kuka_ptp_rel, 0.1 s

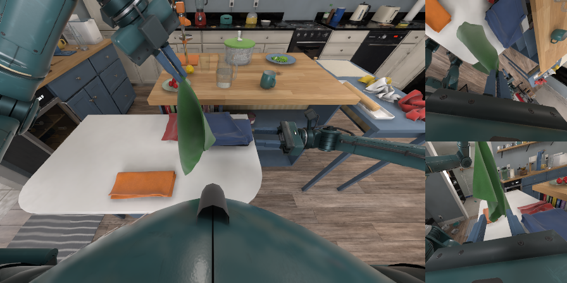R joints 74 67 -103 101 6 48 -122, 432 -153 1056, 13 99 -8, 99 -13 1, 44. L joints 87 33 -49 105 94 -101 -68, 443 78 1257, 20 -42 -88, 59 -67 45, 5. Torso joints 477. Base. Head 0 49. Camera 108 0 1402, 66 0 -75, 0 -100 0

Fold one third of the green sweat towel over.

R: PTP_REL {A1 -0.85, A2 -0.59, A3 0.60, A4 -0.11, A5 0.97, A6 0.00, A7 -1.03}
L: PTP_REL {A1 0.03, A2 -0.01, A3 0.02, A4 0.17, A5 -0.29, A6 -0.07, A7 -2.82}
L: GRIP(0.0)
